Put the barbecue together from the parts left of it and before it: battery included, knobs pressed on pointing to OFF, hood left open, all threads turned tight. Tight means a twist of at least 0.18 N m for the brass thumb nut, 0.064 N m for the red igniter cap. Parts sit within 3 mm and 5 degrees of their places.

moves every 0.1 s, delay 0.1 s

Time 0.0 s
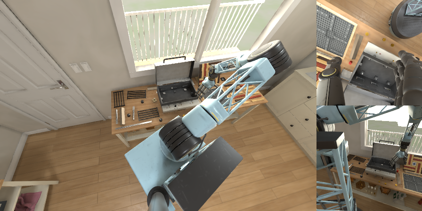C558 R616735435501600500420500440153t500408676i530590678m500590678r470590678e615583355

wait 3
Re500501499
R500499500e500502498
Re499502497
hold
Re499503497
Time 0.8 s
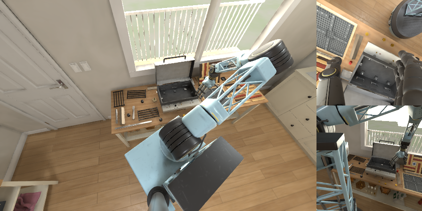C558 R616732435500600500420500440153t500408676i530590678m500590678r470590678e614581354

R500499500e499503496
Re499505495
Re499504495
Re499506495
R500499500e498506494
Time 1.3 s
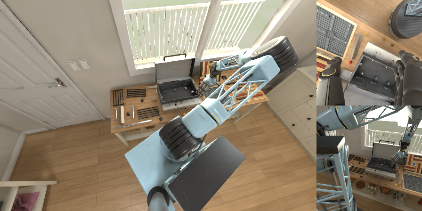C558 R616725435501600500420500440153t500408676i530590678m500590678r470590678e614576352

Re498506494
Re498507494
Re498507493
Re497508493
Re497508493
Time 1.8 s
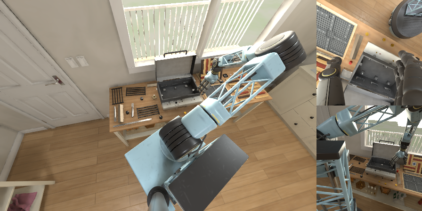C558 R616715435501600500420500440153t500408676i530590678m500590678r470590678e613570348

R500499500e497508493
Re497509493
Re497510492
Re497510492
Re497510493
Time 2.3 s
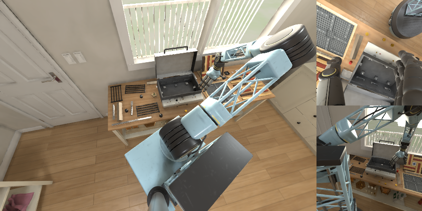C558 R617704435501600500420501440153t500408676i530590678m500590678r470590678e611563344

Re496509493
Re496510493
Re496511493
Re496511492
Re496511492
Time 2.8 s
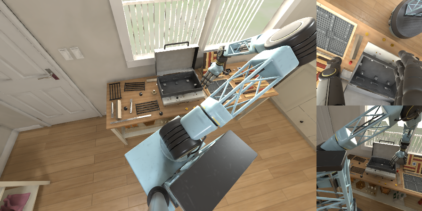C558 R617692435501600500420501440153t500408676i530590678m500590678r470590678e609557340

Re496511493
Re496511493
Re496511493
Re496511494
Re496511494
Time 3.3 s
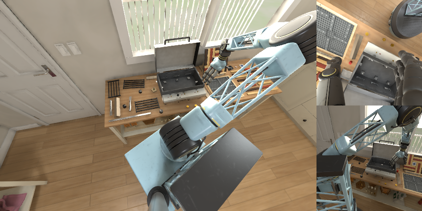C558 R616681435501600500420500440153t500408676i530590678m500590678r470590678e606552337

Re495511494
Re495512494
Re495512494
Re495512494
Re496513494
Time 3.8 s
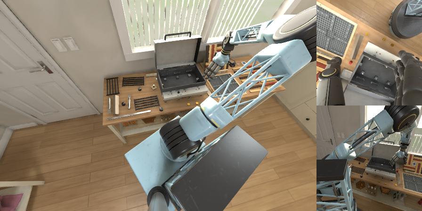C558 R617670435501600500420500441153t500408676i530590678m500590678r470590678e604547334

Re496512495
Re496510496
Re497508497
R500501499e498507497
Re498506497
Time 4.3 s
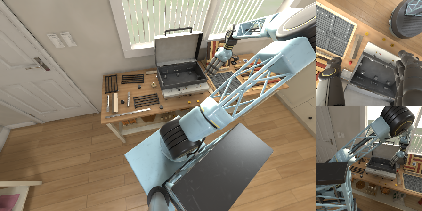C558 R616662435501600500420500440153t500408676i530590678m500590678r470590678e602543331

Re498506498
hold
Re499504499
hold
R499501500
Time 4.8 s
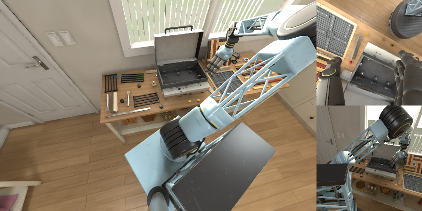C558 R617659435501600500420500441153t500408676i530590678m500590678r470590678e601542331

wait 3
R500500500
hold
R500501500500499499500
R501502500500498498500
R501503500500497497500
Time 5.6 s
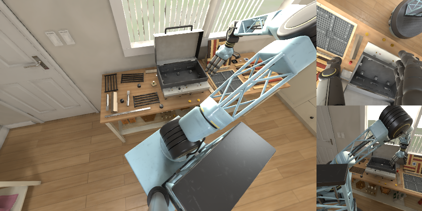C558 R616659435501600500420501440153t500408676i530590678m500590678r470590678e601542331

R502504500500496496500
R503505501500495495500
R504506501499494494500
R503507501499493494500
R503507502500492493500
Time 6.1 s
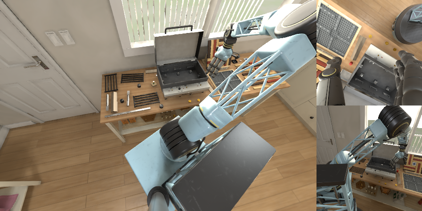C558 R618662435510600499426507433153t500408676i530590678m500590678r470590678e599541333

R504507503500491491500
R504507503499490490500
R503507504499488490500
R503506505500487490500
R503505506500486489500
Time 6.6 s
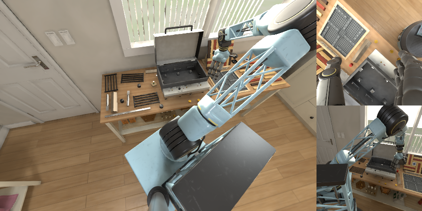C558 R621666437525597502442516420153t500408676i530590678m500590678r470590678e595540337

R501505508499485489500
R500505509499484488500
R499505510499482488500
R496504511499481488500
R494504512499480488500
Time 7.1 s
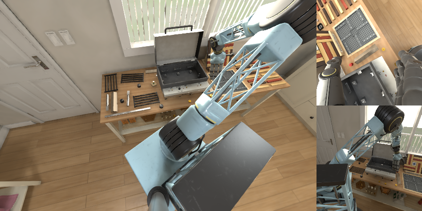C558 R622668442543590510473523407153t500408676i530590678m500590678r470590678e589538342

R491503513499479489500
R488503513498478489500
R485503513498477489500
R482504513497476489500e483495508
R479504513497476489500e481494509
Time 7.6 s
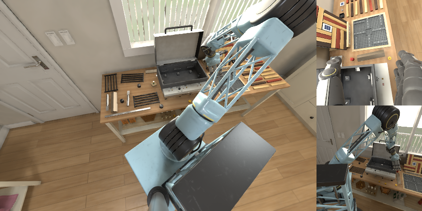C558 R616670449552581527517521404153t500408676i530590678m500590678r470590678e582536346

R475505512497475490500e482495508
R472505510496475491500e483494507
R470506509496474491500e483494506
R467505509495472491500e483494505
R465504508494469491500e483493503
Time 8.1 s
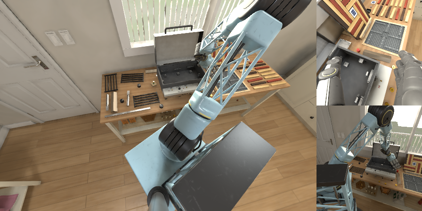C558 R602672456549574545562507422153t500408676i530590678m500590678r470590678e573533350

R463502507492467491500e482491500
R462501504491464490500e482490498
R461499501490462489500e481488496
R462498497490461489500e482487494
R462499491489461489500
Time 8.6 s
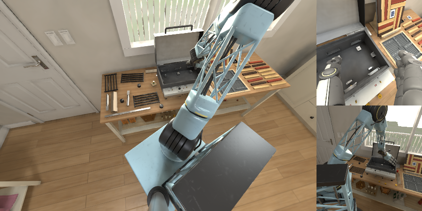C558 R581673458528576559596482477153t500408676i530590678m500590678r470590678e562527349

R465501486488461489500
R468501480488462489500
R471502475488463489500
R475502472488465489500
R479503469488466490500
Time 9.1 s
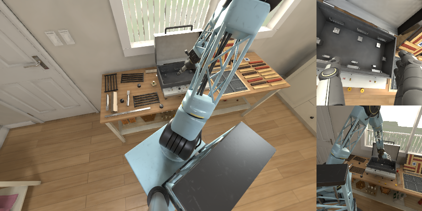C558 R563674448505585553581466548153t500408676i530590678m500590678r470590678e553521345

R484502467488468491500
R489502465488470491500
R491501464488471492500
R493501465488473493500
R498500466489475493500
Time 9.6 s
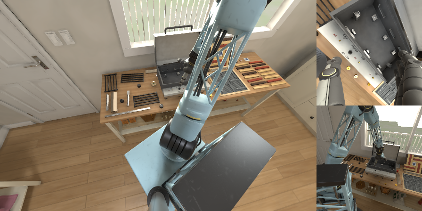C558 R556675430495594533534471589153t500408676i530590678m500590678r470590678e547516339

R500499467489477494500
R501498469490480494500
R502498471491482495500e489495494
R503497474491483495500
R504496477492485496500
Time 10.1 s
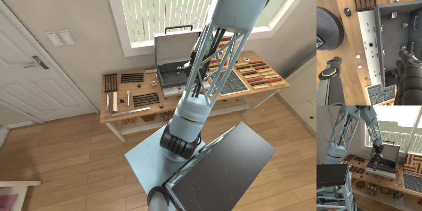C558 R556674412496599514494486599153t500408676i530590678m500590678r470590678e542513335

R505497479493488497500
R505498482494490497500
R504498486495492498500
R502498490496494498500
R502498493497496499500
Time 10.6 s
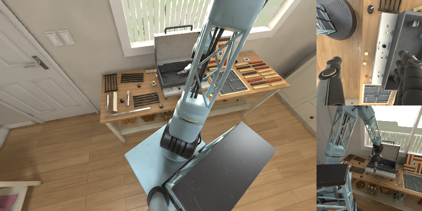C558 R558673402499600503473497596153t500408676i530590678m500590678r470590678e541512333

R501499496498498499500
hold
hold
hold
R490499509t500503500i500497500m500497500r500497500
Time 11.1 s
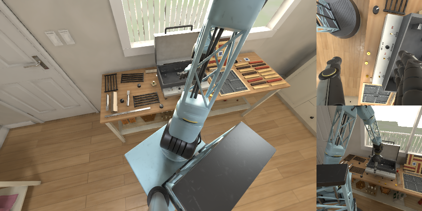C558 R559673401500600500471500596153t500408676i530590678m500590678r470590678e540512333

R478498518501499501500t500507500i500493500m500493500r500493500
R467498527t500509500i500491500m500491500r500491500
R462497531502499501500t500510500i500490500m500490500r500490500
R459497534t500509499i500490499m500490499r500490499
R458497535503499501500t500508499i500490499m500490499r500490499
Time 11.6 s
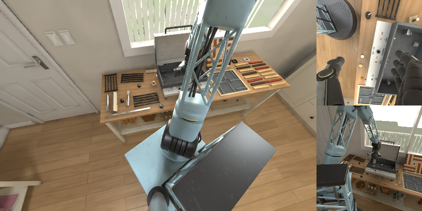C558 R545671413499600502469498595136t500419677i530578679m500578679r470578679e535514339

R458498535503499501500t500507500i500490500m500490500r500490500
R459498534503500501500t500507500i500490500m500490500r500490500
R459498535503500501500t500507500i500489500m500489500r500489500
R458498535503499501500t500508500i500489500m500489500r500489500
R458499535503499502500t500508499i500489500m500489500r500489500
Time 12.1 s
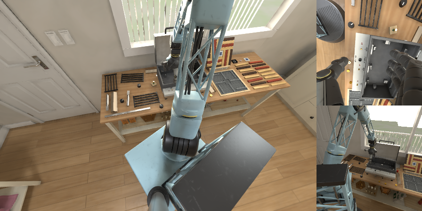C558 R523670432498600506469494595109t500430676i530562678m500561678r470561678e527519349

R459499535t500509499i500489500m500489500r500489500
R459501535502499501500t500509500i500488500m500488500r500488500
R459503534503499501500t500510500i500488500m500488500r500488500
R460509533t500510500i500488500m500488500r500488500
R462517531503499501500t500510500i500489500m500489500r500489500
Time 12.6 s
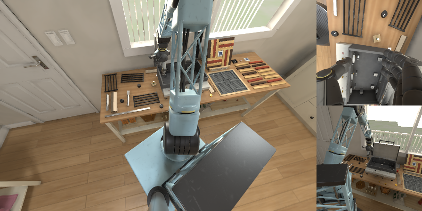C558 R501671451497599510468490594079t500442676i530544678m500544678r470544678e518526361

R468530527503499501500t500510500i500489500m500489500r500489500
R476541521t500511500i500489500m500489500r500489500
R485548512502500501500t500511500i500495500m500495500r500495500
R492552506t500512500i500495500m500495500r500495500
R498553501t500512500
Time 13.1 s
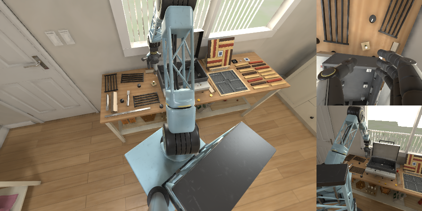C558 R488690462496599512467487593050t500457676i530530678m500530678r470530678e510541376

R501551500t500512500i500497500m500497500r500497500
R501541499t500504499i500497499m500497499r500497499
R500529499t500512496i500492498m500492498r500492498
R500515499t500502500i500499500m500499500r500499500
Rt500504499i500499500m500499500r500499500
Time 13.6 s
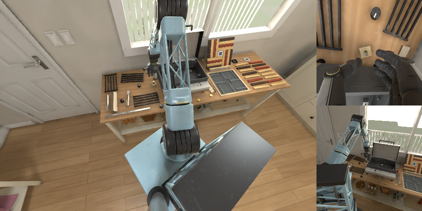C558 R488712462495599513467487593029t500471674i530523677m500523677r470523677e508552386

Rt500511497i500496499m500496499r500496499
Rt500500501i500503501m500503501r500503501
R500502500
R502512499
R503523499
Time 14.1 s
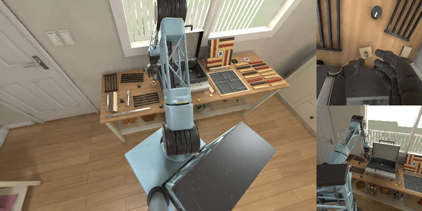C558 R488713462495599513467486593030t500473675i530526678m500526678r470526678e508553386

R503529499
R502528500
R501521500
R500514500
R500507500
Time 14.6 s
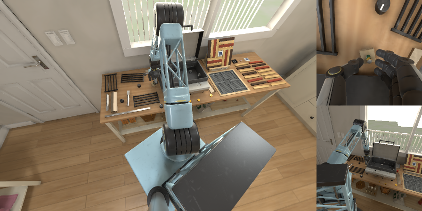C558 R489726462495599513467487593032t500472676i530527678m500527678r470527678e508561392

hold
R500500500
Rt500501500i500498500m500498500r500498500
Rt500505500i500495500m500495500r500495500
Rt500508500i500491500m500491500r500491500
Rt500510500i500489500m500489500r500489500
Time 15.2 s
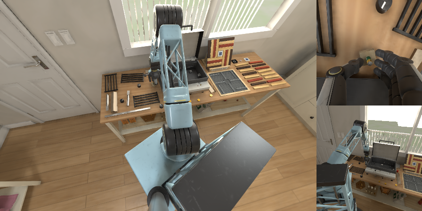C558 R489727462495599513467486593024t500475676i530522678m500522678r470522678e508562392

Rt500501500i500499500m500499500r500499500
Rt500506499i500497499m500497499r500497499
Rt500502500i500497500m500497500r500497500
Rt500504500i500495500m500495500r500495500
Rt500501500i500499500m500499500r500499500
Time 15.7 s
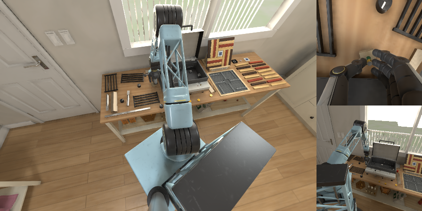C558 R489727462495599513467486593012t500481676i530515678m500516678r470515678e508562392

Rt500506498i500499499m500498499r500499499
Rt500510496i500497498m500495498r500497498
Rt500511495i500496498m500494497r500496498
Rt500511496i500495499m500491497r500495499
Rt500509497m500489496
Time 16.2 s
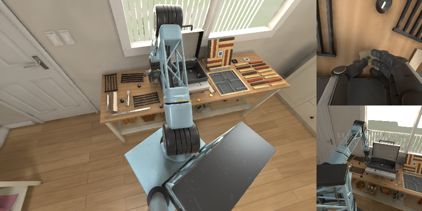C558 R489727462495599513467486593009t500486674i530511676m500518678r470511676e508562392

hold
Ri500498499m500487496r500498499
hold
R500498500
R500492500
R500485500
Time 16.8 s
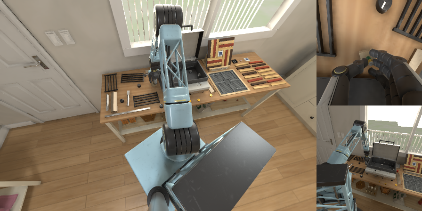C558 R489727462495599513467486593009t500486674i530508675m500518679r470508675e508561391

R500476500
R500471500
R500472500
R500478499
R500488500
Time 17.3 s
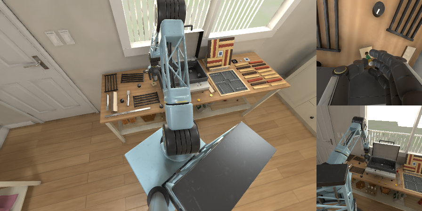C558 R489714462495599513467486593009t500486675i530508675m500518679r470508675e509552386

R500496500
hold
hold
R500486500
R500472499500501500500
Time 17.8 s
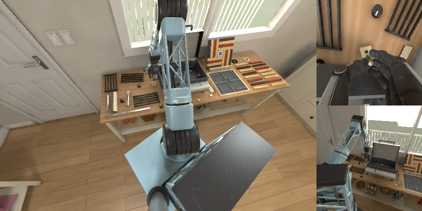C558 R489712462495599513467486593009t500486675i530508675m500518679r470508675e509551384

R502457497500503500500
R505452494500505500500
R511451489500509500500
R518457482499515500500
R524470475499521500500e501473470
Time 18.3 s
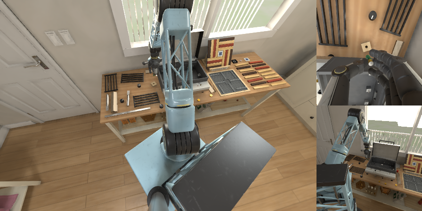C558 R492689459497599514477485596009t500486675i530508675m500518679r470508675e510534370

R529484471499526500500t500507497m500487495
R533494467499529499500
R534498466499530499500
R534501467499531499500
R534501470500531499500
